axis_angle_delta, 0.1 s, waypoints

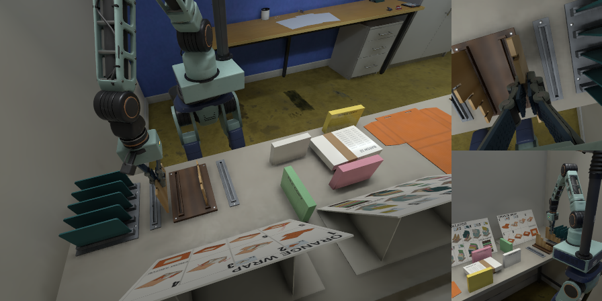R 420 -266 127, 0 -1 -100, -8 -100 1, 5. Base. Camera 842 -151 638, -66 17 -73, 34 94 -8

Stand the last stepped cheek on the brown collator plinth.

position: 0.3 3.3 -1.0; rotation: 0.68 0.73 0.07 0.6; gripper: 0.0
base: 0.0 0.0 0.0
